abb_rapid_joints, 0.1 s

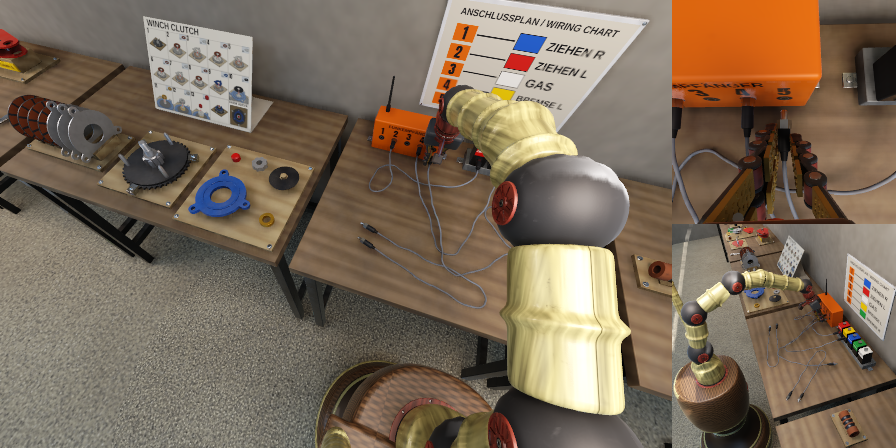R joints -16 12 47 59 -6 42 15, 755 183 73, 36 3 -93, 8 -100 0, 13. Torso joints 79. Base. Camera 42 219 736, 48 20 -85, 38 -93 0
MoveAbsJ [-15.5,11.8,46.8,58.9,-5.7,41.5,14.6], vmax, fine, tool0;
g_MoveTo 12.7;
Set_torso [79.4];
Set_base [0.0,0.0,0.0];

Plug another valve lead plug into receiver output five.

MoveAbsJ [-15.5,12.1,46.6,58.7,-5.6,41.7,14.5], vmax, fine, tool0;
g_MoveTo 0.0;
